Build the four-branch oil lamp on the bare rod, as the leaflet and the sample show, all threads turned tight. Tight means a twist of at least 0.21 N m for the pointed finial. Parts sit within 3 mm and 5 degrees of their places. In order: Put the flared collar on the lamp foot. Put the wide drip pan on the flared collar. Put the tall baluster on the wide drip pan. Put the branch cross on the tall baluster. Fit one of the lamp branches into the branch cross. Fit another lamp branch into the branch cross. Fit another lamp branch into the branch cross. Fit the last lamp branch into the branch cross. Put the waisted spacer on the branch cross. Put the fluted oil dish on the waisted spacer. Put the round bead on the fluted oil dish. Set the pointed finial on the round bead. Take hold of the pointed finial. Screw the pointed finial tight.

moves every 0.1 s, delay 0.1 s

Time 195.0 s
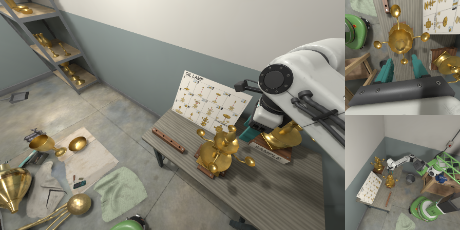C552 R563585296500600500558500582050e569541213 E575552

R540495477500500500540e509493477
R530497483500500500534e507486483
R517498490e505484488
R507498495
hold
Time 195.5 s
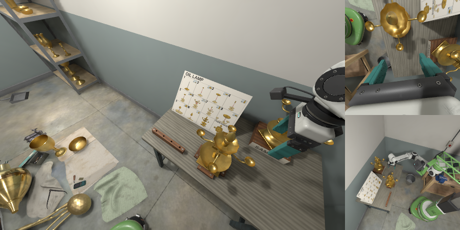C552 R578583287500600500558500582092e574535202 E575552

hold
hold
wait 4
R499500501
hold
hold
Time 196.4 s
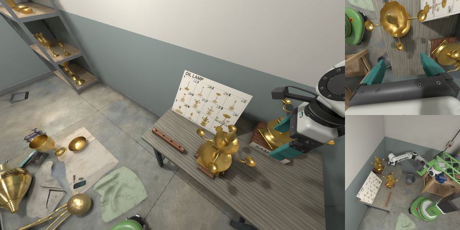C552 R578583287500600500558500582094e574535202 E575552

hold
hold
hold
hold
hold
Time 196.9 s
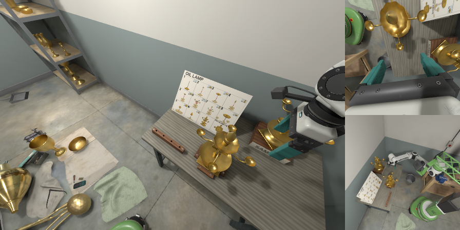C552 R578583287500600500558500582094e574535202 E575552

hold
hold
hold
hold
hold
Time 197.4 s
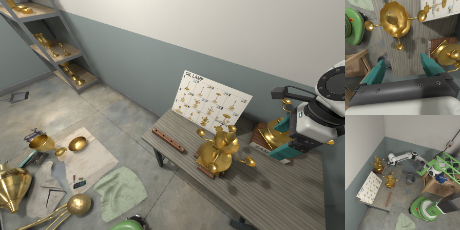C552 R578583287500600500558500582094e574535202 E575552

done
